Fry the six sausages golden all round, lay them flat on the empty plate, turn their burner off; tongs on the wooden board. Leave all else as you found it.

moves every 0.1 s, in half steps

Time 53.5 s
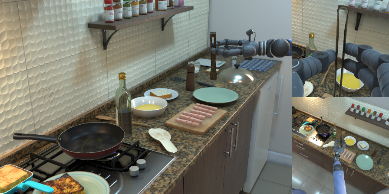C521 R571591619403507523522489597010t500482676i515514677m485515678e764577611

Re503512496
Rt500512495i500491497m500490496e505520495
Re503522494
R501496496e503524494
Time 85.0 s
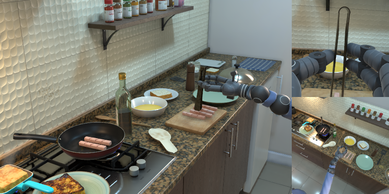C521 R560633635416496554554500584018t500479675i515518677m485520678e735675561

R458524524
R476528513i500497500
R492530503
R498528498m500497499e503502496
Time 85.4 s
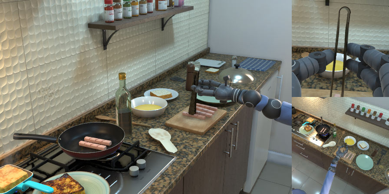C521 R555639638416496554554500584018t500479675i515518677m485520678e729677560

R502520498t500504499i500497499m500497498e506498501
R502512498m500496498e502500498
R501504496
hold
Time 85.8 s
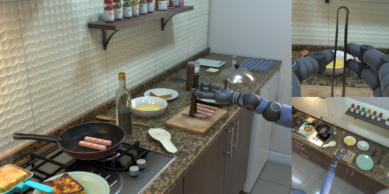C521 R555643638416496554554500584018t500479675i515518677m485520677e729677560

R501496496
Rt500502500m500497499
Rt500506498i500494498m500494498
Rt500511496i500491497m500491497
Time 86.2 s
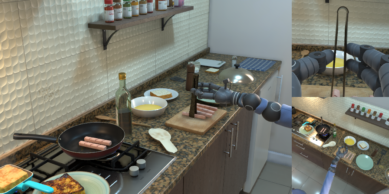C521 R555643638416496554554500584018t500478675i515518677m485520677e729677560

hold
hold
Rm500492498
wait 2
R501490496
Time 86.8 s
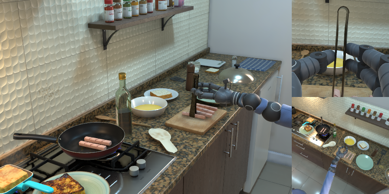C521 R555643638416496554554500584015t500480675i515516677m485518677e729677560

R501480496
R502464498
R502448498
R502446498
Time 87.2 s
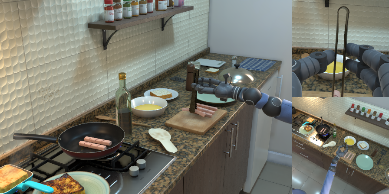C521 R555635638416496554554500584015t500480675i515516677m485518677e729676562

R500456498
R501472496
hold
hold
R500496498
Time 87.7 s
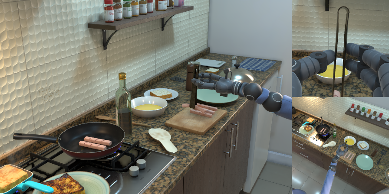C521 R555631638416496554554500584015t500480675i515516677m485518677e728675563

hold
hold
hold
R492492487500498498500e497494510
R480484471499498496500e486496510
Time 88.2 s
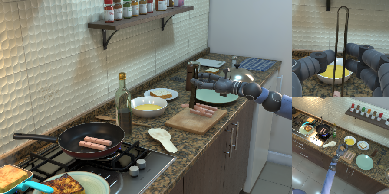C521 R554630637415497553553500585015t500480675i515516677m485518677e727674564

R464474451497500494500e465502507
R449466432495498493500e447506505
R440462421495498493500e435510503
R439460415497498494500e430512496
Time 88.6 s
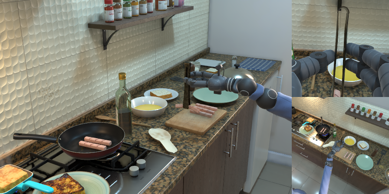C521 R543624622415503553553500585015t500480675i515516677m485518677e716676565

R444460411499496496500e429514488
R446458410498496498500e428514482
R443462413e424516477
R439462417500496500500
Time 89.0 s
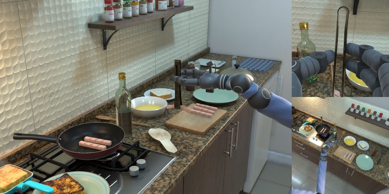C521 R530616604414505551551500586015t500480675i515516677m485518677e700680560

R432464422
R427464427e407506473
R423464429500496500500
R423464431
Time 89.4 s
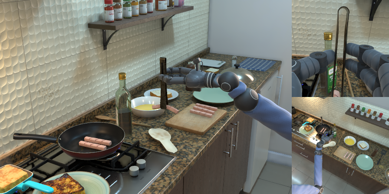C521 R516610590413505549549500587015t500480675i515516677m485518677e679681554

R423464433
R421464430502498500500e405488473
R423466433502496502500e412484478
R424470439e417482474
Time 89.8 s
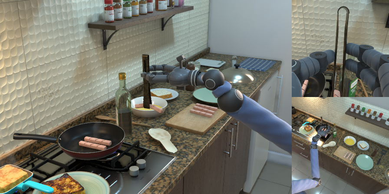C521 R496603575412504548548500588015t500480675i515516677m485518677e658679547

R423484447500498502500e425482471
R421498459500496502500e437484475
R421516471502496502500e451488477
R421528485503496505500e460488480
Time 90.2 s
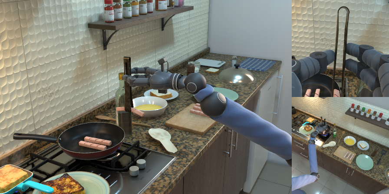C521 R479604567411503546546500589015t500480675i515516677m485518677e643675541

R420546497503496505500e470490486
R420558509503496505500e473490490
R421566515503498506500e473490490
R425566514503498506500t500510497m500491497e473488490
